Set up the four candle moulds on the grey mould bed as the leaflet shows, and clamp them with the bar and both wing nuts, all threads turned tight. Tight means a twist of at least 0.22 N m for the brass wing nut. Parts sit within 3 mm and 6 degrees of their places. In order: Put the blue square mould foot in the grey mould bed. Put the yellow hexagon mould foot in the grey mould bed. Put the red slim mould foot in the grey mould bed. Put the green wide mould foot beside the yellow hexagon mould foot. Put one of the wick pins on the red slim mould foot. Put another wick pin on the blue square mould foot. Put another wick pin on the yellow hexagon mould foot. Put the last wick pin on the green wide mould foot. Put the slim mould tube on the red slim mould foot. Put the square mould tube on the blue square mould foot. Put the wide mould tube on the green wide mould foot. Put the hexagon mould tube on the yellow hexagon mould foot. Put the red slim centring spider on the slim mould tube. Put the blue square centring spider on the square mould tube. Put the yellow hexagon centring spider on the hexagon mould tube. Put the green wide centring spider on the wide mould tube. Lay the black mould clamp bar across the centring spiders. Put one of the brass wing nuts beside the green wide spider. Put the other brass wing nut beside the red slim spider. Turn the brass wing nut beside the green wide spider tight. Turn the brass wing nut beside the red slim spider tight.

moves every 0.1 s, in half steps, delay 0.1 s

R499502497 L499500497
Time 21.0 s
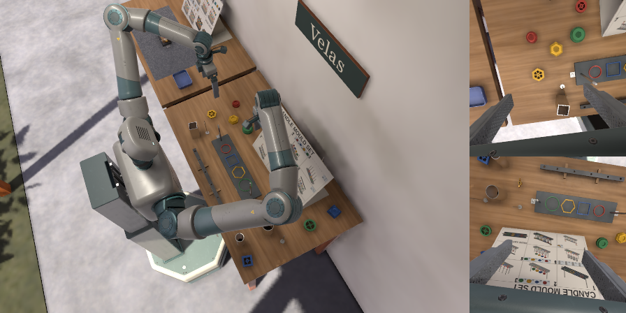C563 R514772403500600500457500590128e521728322 L454795494500600500543500410128e373710512

R499498497 L499498497
R499488497e501488503 L499488497e504488500
R496474498e501474503 L498476499e504474500
R496460498e501458503 L498460499e504458500
R496448498e499450502 L496448498e503448499
R499438497e498444504 L497436497e502444496
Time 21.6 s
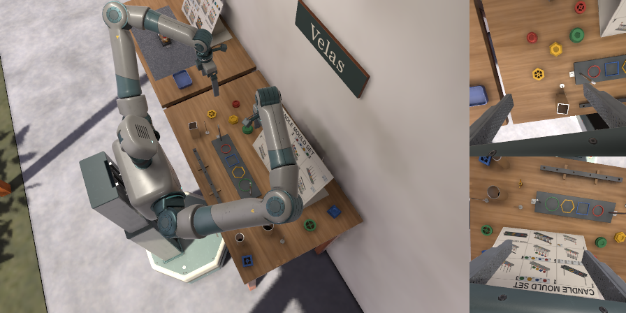C563 R514767404500600500457500590128e521722322 L454790494500600500543500410128e373704512

R499440497e498444504 L499438497e503444497
R499444497e499446502 L499444497e505446498
R499450497e501448503 L499450497e504448500
R499450497e501450503 L499450497e504448500
R499452497e501452503 L499452497e504448500
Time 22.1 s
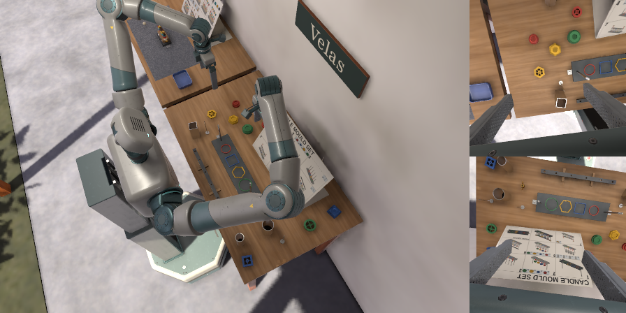C563 R514755404500600500457500590128e521713322 L454778494500600500543500410128e372694512

R497452497e501452503 L497452497e504448500
R497452497e501450503 L497450497e504448500
R497450497e501448503 L496450498e504448500
R499448497e501448503 L498448499e504448500
R499450497e501450503 L498450499e504448500
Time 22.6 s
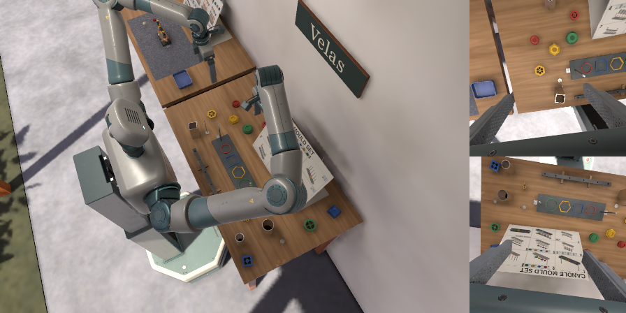C563 R514744403500600499457501590128e521702322 L454767494500600500543500410128e372683512

R499450497e501450503 L499450497e504448500
R499452497e501450503 L499452497e506448500
R499452497e501450503 L499452497e506448500
R497460497e502452501 L499458497e507450503
R496470498e504462502 L497468497e507458503
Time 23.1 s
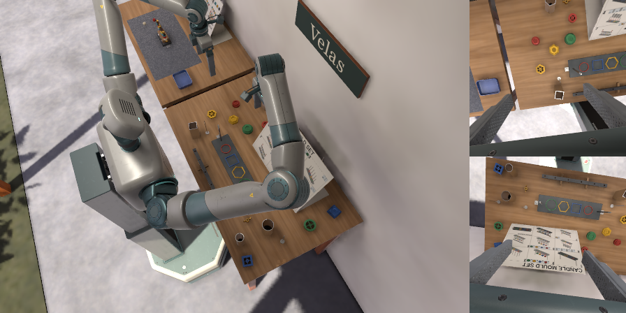C563 R514732404500600499457500590128e521688322 L454755494500600500543500410128e372670512

hold
R498494499
hold
hold
hold
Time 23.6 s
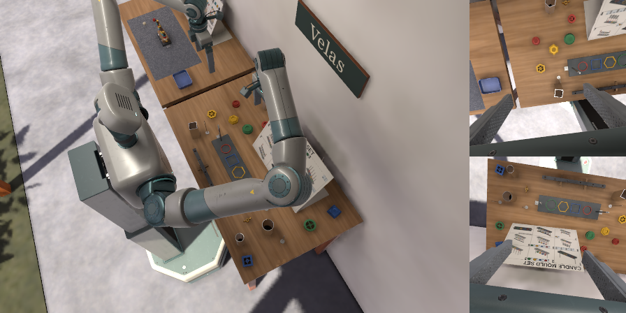C563 R514730404500600499457501590128e521686322 L454752494500600500543500410128e373667512

hold
B501497500
B506487502
B512474504
B516467504
B513471503
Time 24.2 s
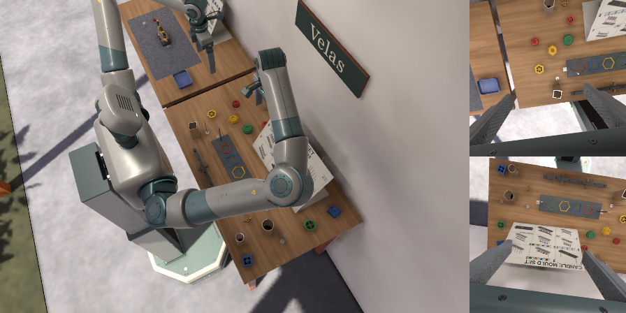C563 R518729401501600499456501590128e529686317 L457752491500600499544499410128e379667506

B507484501
hold
hold
hold
hold
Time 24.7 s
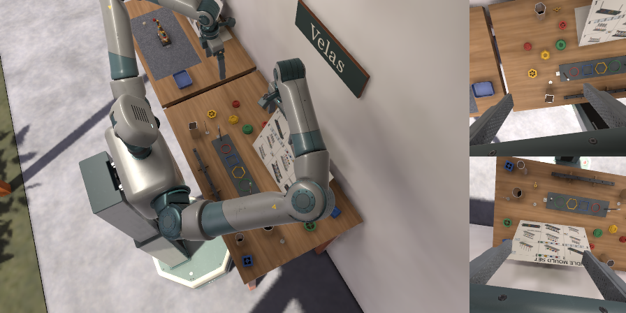C563 R523729397500600500456501590128e532685315 L462752486500600500544500410128e381667503

hold
hold
hold
hold
hold
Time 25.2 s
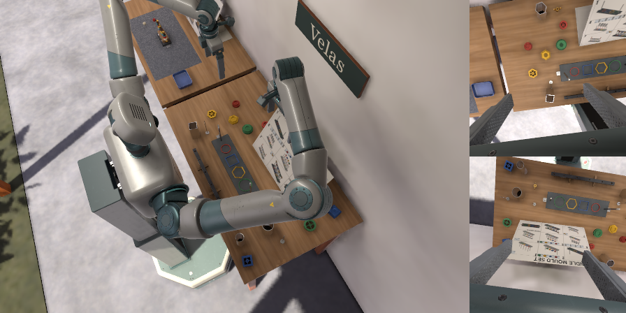C563 R525730395500600500456500590128e532686315 L464752485499600500544500410128e382667503

hold
hold
hold
hold
L496500498
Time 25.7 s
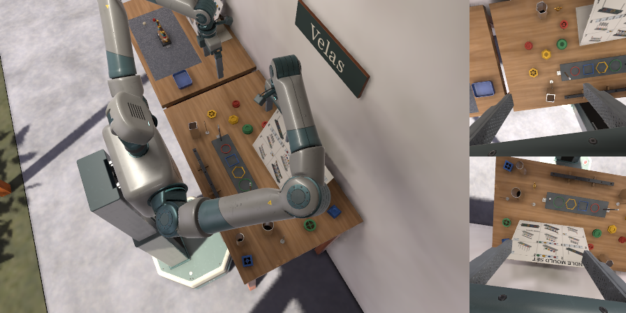C563 R524729396500600499456501590128e532686315 L463752486500600500544500410128e382667503

R494500498 L492500503
L490500509501498498500
L487498514
L486498518502496496500e480502500
L483498523500496496500e476504500
